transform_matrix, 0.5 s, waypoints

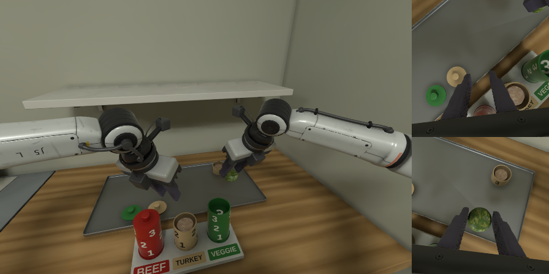R 597 -216 132, 52 11 -85, 21 -98 1, 46. L 553 -18 120, 36 -26 -90, -58 -81 0, 35. Base. Camera 159 -23 463, 88 -22 -41, -24 -97 0
right matrix: 0.826 0.212 0.522 0.597 0.182 -0.977 0.107 -0.216 0.533 0.007 -0.846 0.132; gripper: 0.046
left matrix: 0.731 -0.580 0.360 0.553 -0.520 -0.815 -0.256 -0.018 0.442 0.000 -0.897 0.120; gripper: 0.035
base: 0.000 0.000 0.000

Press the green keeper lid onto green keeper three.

right matrix: 0.801 0.326 0.502 0.521 0.277 -0.945 0.172 -0.153 0.531 0.001 -0.847 0.158; gripper: 0.044
left matrix: 0.816 -0.416 0.401 0.606 -0.374 -0.909 -0.182 0.076 0.440 -0.001 -0.898 0.081
